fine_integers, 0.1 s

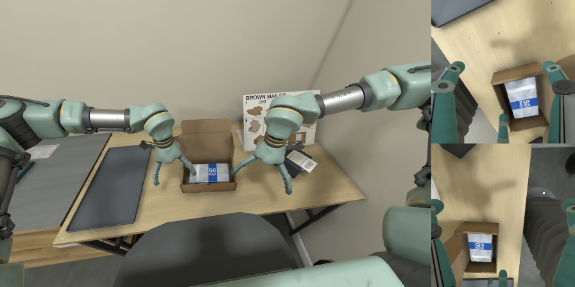R 370 -214 176, 0 0 -100, -86 52 0, 142, tips 0 -103 132, 89 51 133, -90 51 133. L 448 107 135, 0 0 -100, 99 17 0, 142, tips 0 81 147, 69 -40 147, -70 -40 147. Base. Camera 107 -12 611, 69 -9 -72, -13 -99 0
36989,-21446,17562,15415,-27336,45,14210,0,-10292,13204,8916,5141,13310,-8975,5134,13331,44837,10683,13490,-20244,-24000,10,14210,0,8117,14650,6928,-4015,14690,-7005,-4018,14684,0,0,0

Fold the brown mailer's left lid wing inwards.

36351,-20277,16439,18019,-25689,39,14210,0,-10371,13216,8916,5143,13359,-8989,5133,13325,45922,13033,13579,-18416,-25413,26,14210,0,8143,14692,6966,-4024,14676,-7001,-4005,14691,-3,2,3
